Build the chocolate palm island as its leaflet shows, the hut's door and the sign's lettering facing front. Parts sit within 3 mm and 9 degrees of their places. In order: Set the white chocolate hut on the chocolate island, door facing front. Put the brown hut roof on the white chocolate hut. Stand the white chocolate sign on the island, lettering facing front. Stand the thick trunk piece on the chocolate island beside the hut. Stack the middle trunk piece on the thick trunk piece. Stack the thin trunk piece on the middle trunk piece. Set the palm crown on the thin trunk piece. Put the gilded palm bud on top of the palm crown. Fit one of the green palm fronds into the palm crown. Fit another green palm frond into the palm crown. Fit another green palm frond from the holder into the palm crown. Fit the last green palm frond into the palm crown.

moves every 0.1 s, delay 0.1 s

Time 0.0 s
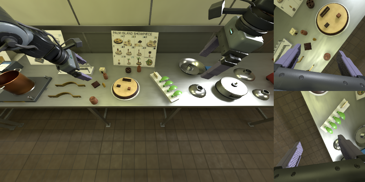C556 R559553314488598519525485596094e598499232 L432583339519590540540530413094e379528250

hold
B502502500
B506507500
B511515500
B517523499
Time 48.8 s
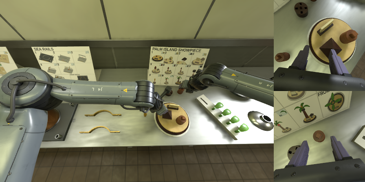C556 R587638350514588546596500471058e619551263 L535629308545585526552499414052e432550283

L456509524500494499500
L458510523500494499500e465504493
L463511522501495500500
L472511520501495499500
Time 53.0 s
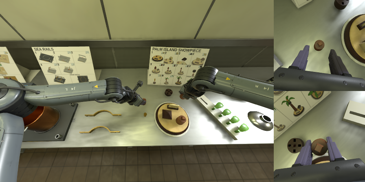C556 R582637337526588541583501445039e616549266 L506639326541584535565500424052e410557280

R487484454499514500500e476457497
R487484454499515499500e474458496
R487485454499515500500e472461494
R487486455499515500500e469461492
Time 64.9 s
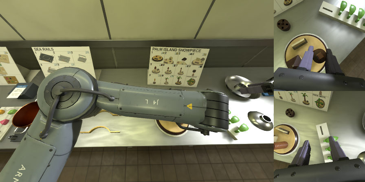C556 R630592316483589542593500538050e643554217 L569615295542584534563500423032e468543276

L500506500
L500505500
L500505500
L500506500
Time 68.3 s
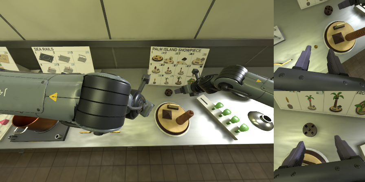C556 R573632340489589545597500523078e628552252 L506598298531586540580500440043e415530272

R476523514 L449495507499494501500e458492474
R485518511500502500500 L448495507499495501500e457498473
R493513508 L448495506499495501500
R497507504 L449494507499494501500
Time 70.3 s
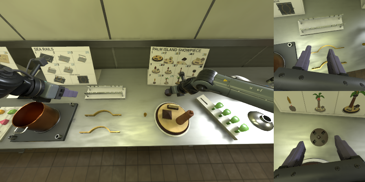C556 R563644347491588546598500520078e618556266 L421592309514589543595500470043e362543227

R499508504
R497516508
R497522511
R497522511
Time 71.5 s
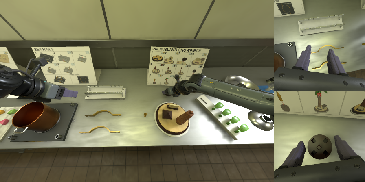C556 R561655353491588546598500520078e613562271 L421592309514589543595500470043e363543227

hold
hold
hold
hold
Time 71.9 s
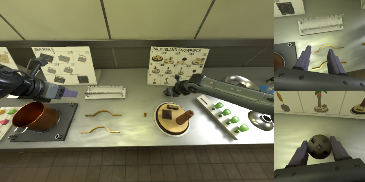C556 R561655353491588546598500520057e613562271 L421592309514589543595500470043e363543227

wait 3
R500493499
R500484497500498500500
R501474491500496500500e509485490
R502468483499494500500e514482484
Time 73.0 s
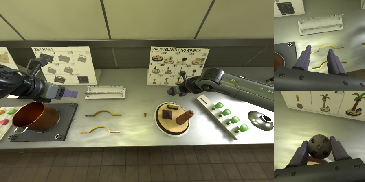C556 R562637343485588545595500532056e622553261 L421592309514589543595500470043e362543227

R503465464499492500500
R503465464500491500500
R503466464500491500500
R502465464499492500500
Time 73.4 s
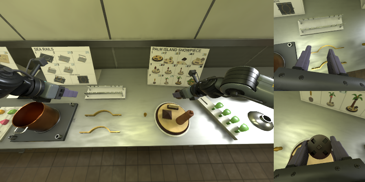C556 R564622327479588543590500544056e631550248 L421592309514589543595500470043e362543227

R502465465499492500500
R503466464500491500500
R503467462500490500500e511502472
R503471462499489500500e510503474
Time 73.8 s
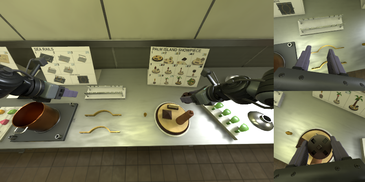C556 R565608314475588540585500553056e638551235 L421592309514589543595500470043e362543227

R503486466499489500500e509510478
R502501473499489500500e508514482
R500509483499492500500
R500511493500495500500
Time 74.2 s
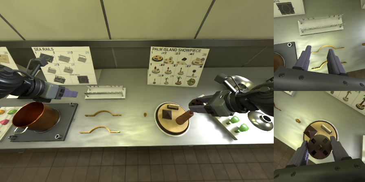C556 R566600297468588535574500568056e642555225 L421593309514589543595500470043e362543227

R500509499
R500503500
hold
hold
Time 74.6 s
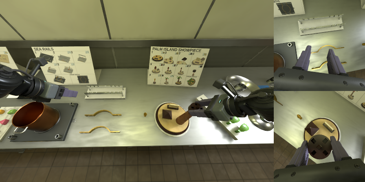C556 R566602294467588534571500570056e643556222 L422591309514589543595500470043e362541227

hold
R500501500
R501503501
R501505501500501500500
R500506500
R500506500
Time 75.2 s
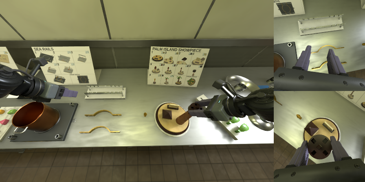C556 R566603294467588534571500570056e643556222 L422591309514589543595500470043e362541227

R500505500
R500505500
R500506500
R500506500
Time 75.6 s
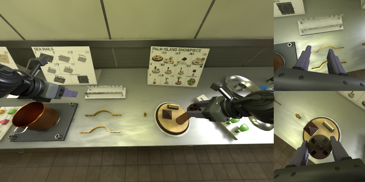C556 R566606294467588534572500570056e643557222 L422591309514589543595500469043e362541227

R500505500
R500504500
hold
hold
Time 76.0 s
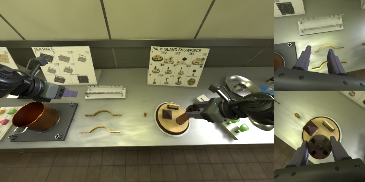C556 R566608294467588534572500570056e643558222 L422591309514589543595500470043e362541227

hold
R500500500500500500512
hold
hold
hold
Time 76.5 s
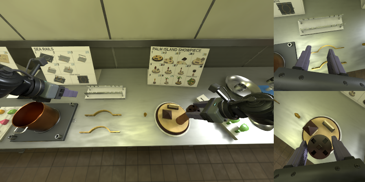C556 R566608294467588534572500570068e643558222 L422591309514589543595500470043e362541227

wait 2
R502493498
R503486496
R504480496499499500500
R504477499498498499500
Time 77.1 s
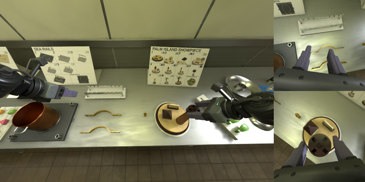C556 R567605293467588534572500570068e643558221 L422591309514589543595500469043e362541227

R502475510497495497500
R500475521496493496500
R499480527497493496500e484466524 L500500501
R500487527497495496500e483467520
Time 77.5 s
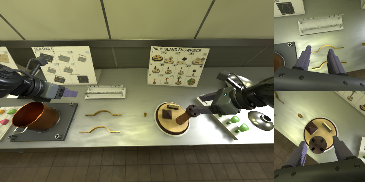C556 R568594297468590528567500575068e640550227 L422591309514589543595500470043e362541227

R501491522498496497500e486476515
R500495515499497498500e491487510
R500498507
hold
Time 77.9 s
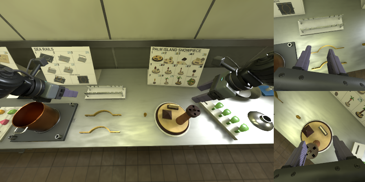C556 R568591308470593523561500579068e634541235 L422592309514589543595500470043e363543227

hold
hold
hold
B499497500
B497490500
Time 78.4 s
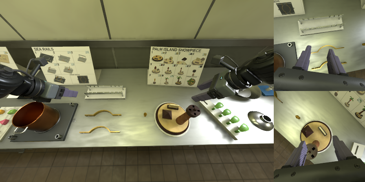C556 R568590307470593523561500579068e634539234 L422591309514589543595500469043e362542227

B494480500
B492470500
B489461500
B486453499
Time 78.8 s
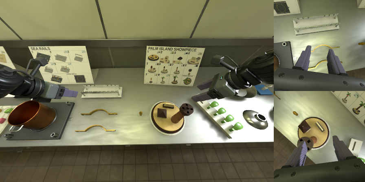C556 R570588306471593523562500578068e633538233 L424589309515589543595500469043e362540228

B485446499
B484441500
B482438500
B482437499
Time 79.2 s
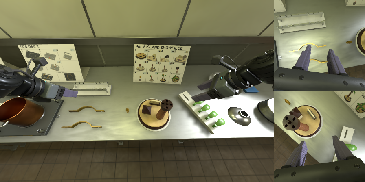C556 R569587308471593523561500579068e631536236 L423588309514589543595500470043e360538228

B482437499
B483439500
B484443500
R499500500 B485448500
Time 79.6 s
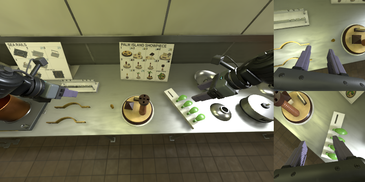C556 R575591307471593523562500579068e637541234 L429593309514589543595500469043e366543228

B487455499
B489463499
B492473500
B495483500
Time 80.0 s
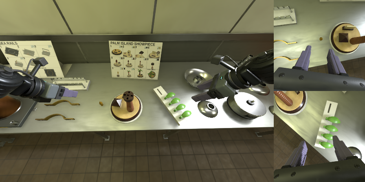C556 R569592309471593523561500579068e633542236 L423594310514589543595500470043e361544228

B498493500
hold
hold
L501509502500499500497 B500499500
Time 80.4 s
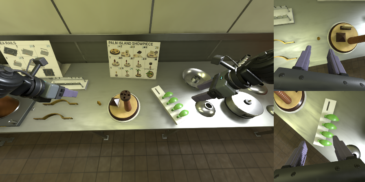C556 R570589311470593523561500579068e636539238 L424591312514589543595500470043e365541230

L503520504500497500497
L505531507501496500500
L506540510501494500500
L507547511501493500500
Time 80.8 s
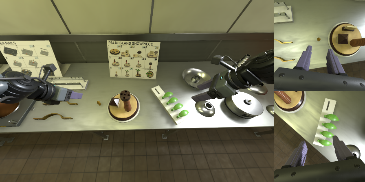C556 R570589311471593523561500579068e636539238 L425601314512589544597500474040e365543232

L508550511501493500500e504509518
L507552512502493500500e508507521
L507551513502493500500
L506547512501493499500
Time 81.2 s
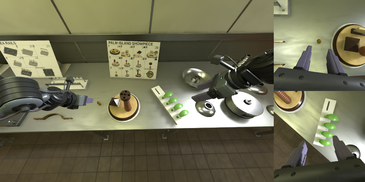C556 R570589311471593523561500579068e636538238 L429623320507588546599501485040e367546241

L505541511501494499500
L503530510501496500500
L501518508501497500500
L500508504
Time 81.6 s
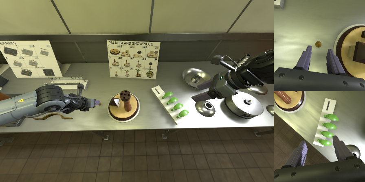C556 R570589311471593523561500579068e636538238 L431639324503588548600500493040e371552250

hold
L500500500
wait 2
L499506504
L499512507
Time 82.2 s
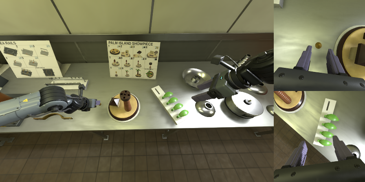C556 R570589311471593523561500579068e636539238 L431640325503588548600500494040e372553251

L499518510
L500521512e504515510
L500521511
L501517509
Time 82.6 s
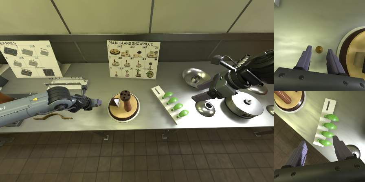C556 R572592306471593523561500579068e637541233 L432650324503588548600500494040e375559250

L500512507
L500509505
L500505502
hold
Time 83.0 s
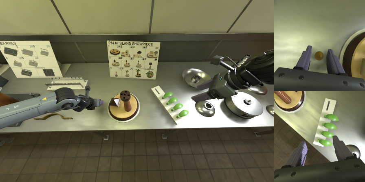C556 R572592306471593523561500579068e637541233 L432656327503588548600500494040e376562253

hold
L500500500500500500475
hold
hold
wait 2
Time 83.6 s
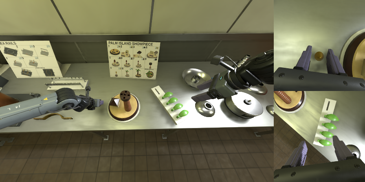C556 R572592306470593523561500579068e637541233 L432657327503588548600500494035e376563253

hold
hold
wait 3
L500493500500500501500
L501485501498500503500
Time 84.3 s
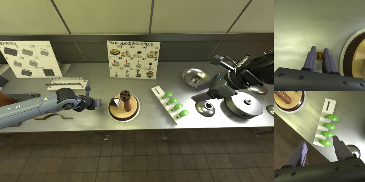C556 R572592306470593523561500579068e637541233 L432657327503588548600500494020e376563253

L505479503496500506500
L510476506494500510500
L515474508491500513500
L519472511490500514500e550472533
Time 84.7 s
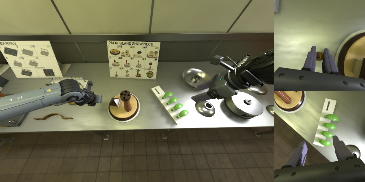C556 R572592306471593523561500579068e638541233 L435647329493591542599510493020e382557258

L522471513491500514500e557473531
L524472512491500515500e564472527
L525472513491500515500e572469522
L526472514491500515500e577471515
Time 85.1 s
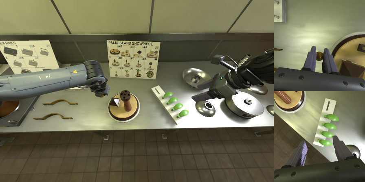C556 R570589311471593523561500579068e636538238 L443632339474592529595530490020e405542276

L525472514492500515500e580477508
L524473513493500515500e581485501
L522475512493500513500e576493496
L519479510494500510500e566500494
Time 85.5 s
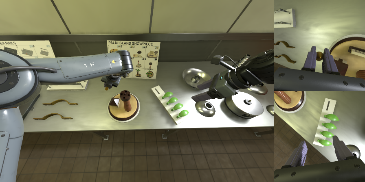C556 R570589311471593523561500579068e636538238 L452621345456588519587547486020e439532280

L513484508496500508500e547506494
L509490505498500506500
L504496502
hold
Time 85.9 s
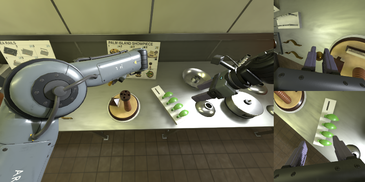C556 R570589311471593523561500579068e636538238 L459614348445583513581556482020e461534278

L499500500
hold
hold
L500497497501502498500
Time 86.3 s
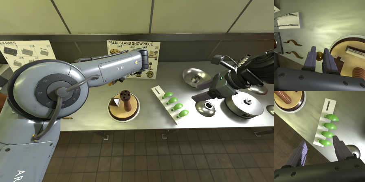C556 R570589311471593523561500579068e636538238 L459614348445582513581557482020e462535278

L502494494502505496500
L504490490502508494500
L506487485503509492500
L508484483504511490500
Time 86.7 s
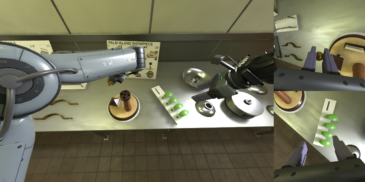C556 R570589311470593523561500579068e636539238 L460610345452585520582552477020e454527276

L509484481503512488500
L511483481503512488500
L511483481503513488500
L512483481502513488500
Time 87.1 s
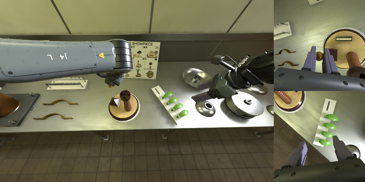C556 R570589311470593523561500579068e636539238 L465603337472590532585539464020e435516269

L513484482501513488500
L515484483501513488500
L517485483501512487500
L520486484500512487500e471500486
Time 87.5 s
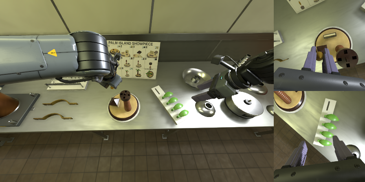C556 R570589311470593523561500579068e636539238 L471596329496592538582525448020e417512261

L522487485500513488500
L524490487500513488500
L524493489499512488500
L519499492498511489500
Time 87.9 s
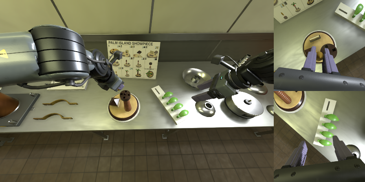C556 R570589311470593523561500579068e636538238 L481591322520591537574511434020e406513257

L513504494499510491500
L507506497499507493500
L503506498499504495500
L501504499
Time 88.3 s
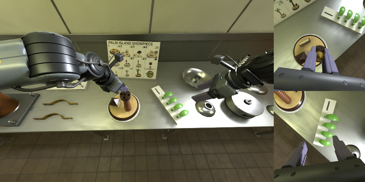C556 R570589311470593523561500579068e636538238 L486592320535588532566501425020e399518258

L500502500500501500500
hold
L500500500500500500500
hold
hold
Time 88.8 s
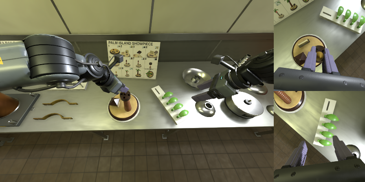C556 R570589311471593523561500579068e636538238 L486593320537588531564500424020e398520258

hold
L501501500
L503502499
L503504499
L502505499
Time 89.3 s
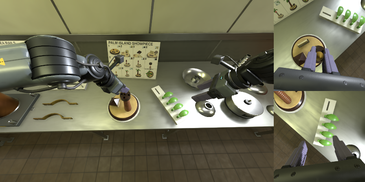C556 R570589311471593523561500579068e636538238 L487594320537588531565500424020e398520258

L500506500
L500506500
L500505500
L500505500
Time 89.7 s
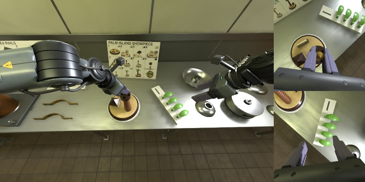C556 R570589311471593523561500579068e636538238 L487596320537588531565500424020e398521259

L500506500
L500506500
L500505500
hold
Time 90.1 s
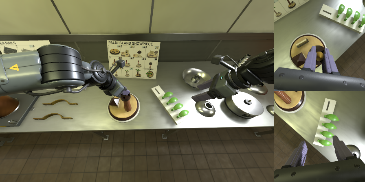C556 R570589311471593523561500579068e636538238 L487598320537588531565500424020e398522260

hold
hold
L500501500500500500512
hold
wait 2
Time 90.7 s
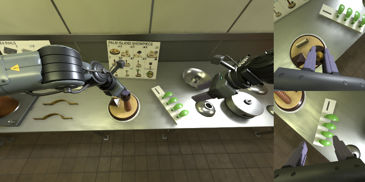C556 R570589311470593523561500579068e636538238 L487599320537588531564500424026e398522260

hold
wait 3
R500504499499497499478 L497492498
R501509499498494498500 L495484496
R502515498497491496500 L494478495e495490488
